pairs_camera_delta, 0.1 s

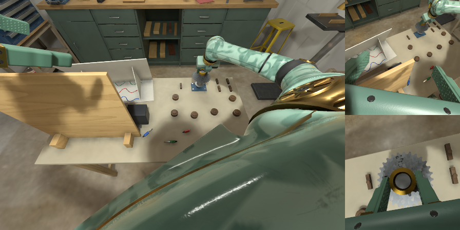R 178 -259 731, -1 10 100, 100 -2 1, 43. L -227 -124 213, 38 -27 88, 80 57 -18, 110. Base. Camera 621, 0 -53 -85

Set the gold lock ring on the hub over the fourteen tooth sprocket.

R: position x=+1 y=+0 z=-1 rotation rx=+0.0 ry=+0.1 rz=+0.0 grip=+27 | L: position x=+0 y=+0 z=+0 | base forward=+0 left=+0 turn_left=+0.0
